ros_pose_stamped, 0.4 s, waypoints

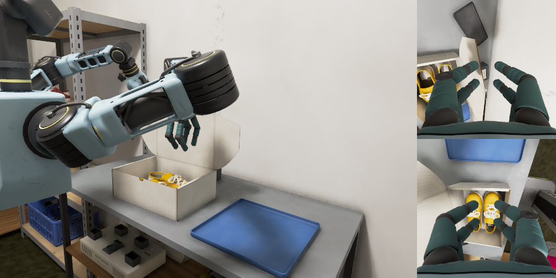R 425 -182 238, 17 3 -99, -98 -12 -17, 25, tips 19 -21 131, 19 21 131, -19 21 131, -19 -21 131. L 541 152 336, 55 6 -83, 82 10 56, 26, tips 18 21 131, 19 -21 131, -19 -21 131, -19 21 131. Base. Camera -147 -752 426, 75 62 -21, 64 -76 3
right_pose: {position: {x: 0.4247, y: -0.1822, z: 0.2379}, orientation: {x: -0.745, y: 0.662, z: -0.054, w: 0.067}}
right_gripper: {position: 0.0253}
right_thumb: {thumb_x: 0.0186, thumb_y: -0.0208, thumb_z: 0.1306}
right_index: {index_x: 0.0186, index_y: 0.0207, index_z: 0.1309}
right_middle: {middle_x: -0.0186, middle_y: 0.0208, middle_z: 0.1308}
right_ring: {ring_x: -0.0186, ring_y: -0.0208, ring_z: 0.1309}
left_pose: {position: {x: 0.5415, y: 0.1516, z: 0.3358}, orientation: {x: 0.634, y: 0.716, z: 0.217, w: 0.195}}
left_gripper: {position: 0.0256}
left_thumb: {thumb_x: 0.0185, thumb_y: 0.0209, thumb_z: 0.1309}
left_index: {index_x: 0.0186, index_y: -0.0209, index_z: 0.1312}
left_middle: {middle_x: -0.0186, middle_y: -0.0208, middle_z: 0.1312}
left_ring: {ring_x: -0.0186, ring_y: 0.0206, ring_z: 0.1306}
base: {forward: 0.0000, left: 0.0000, turn_left: 0.000}

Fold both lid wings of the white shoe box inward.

right_pose: {position: {x: 0.5139, y: -0.2475, z: 0.3111}, orientation: {x: -0.744, y: 0.662, z: -0.057, w: 0.065}}
right_gripper: {position: 0.0256}
right_thumb: {thumb_x: 0.0185, thumb_y: -0.0206, thumb_z: 0.1306}
right_index: {index_x: 0.0186, index_y: 0.0209, index_z: 0.1306}
right_middle: {middle_x: -0.0186, middle_y: 0.0210, middle_z: 0.1305}
right_ring: {ring_x: -0.0186, ring_y: -0.0215, ring_z: 0.1308}
left_pose: {position: {x: 0.5494, y: 0.1847, z: 0.3260}, orientation: {x: 0.660, y: 0.746, z: 0.063, w: 0.059}}
left_gripper: {position: 0.0254}
left_index: {index_x: 0.0186, index_y: -0.0211, index_z: 0.1314}
left_middle: {middle_x: -0.0186, middle_y: -0.0209, middle_z: 0.1314}
left_ring: {ring_x: -0.0186, ring_y: 0.0213, ring_z: 0.1305}
base: {forward: -0.0002, left: -0.0002, turn_left: 0.000}
